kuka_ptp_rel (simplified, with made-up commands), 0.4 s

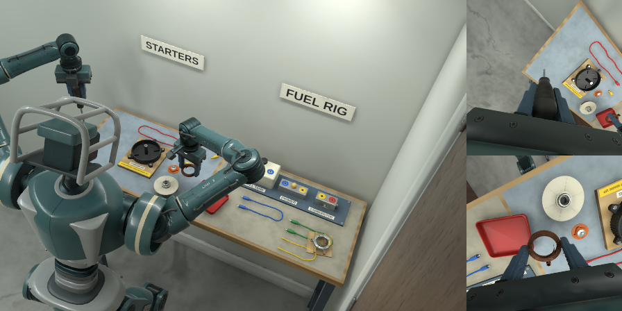R joints 118 41 -121 110 -74 72 76, 429 -176 96, 1 0 -100, 26 97 1, 59. L joints 131 48 -108 94 118 -101 67, 442 256 279, -1 -2 -100, 40 -92 1, 29. Torso joints 385. Base. Camera -611 -584 1387, 66 16 -73, 32 -94 9

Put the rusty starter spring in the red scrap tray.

R: PTP_REL {A1 -2.29, A2 15.86, A3 -3.00, A4 6.80, A5 -9.14, A6 0.63, A7 -3.11}
R: GRIP(53.0)
L: PTP_REL {A1 -0.21, A2 0.16, A3 -0.11, A4 0.24, A5 -0.17, A6 0.29, A7 0.00}
L: GRIP(0.3)
SET_torso({t1 2.3})
